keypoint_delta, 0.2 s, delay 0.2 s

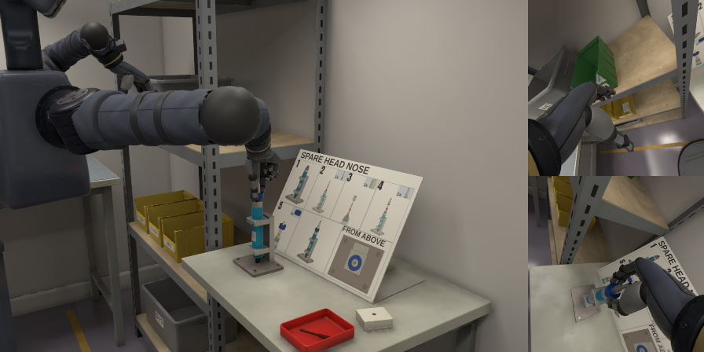R -20 332 1148, 0 100 0, 19 0 98, 26, tips 14 26 124, 24 66 126, 6 66 125, -10 43 55, -22 42 51. L -361 144 1372, 0 100 0, -71 0 -71, 96, tips 15 12 123, 21 -106 124, 4 -106 125, -13 -107 122, -28 -104 102. Base. Camera 532, 0 25 97, 100 1 0

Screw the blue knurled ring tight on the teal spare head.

R500500500485500525516501474t503516496i499492498m500492497r500500500l500500500 L500500500499500500499499500 B500500500
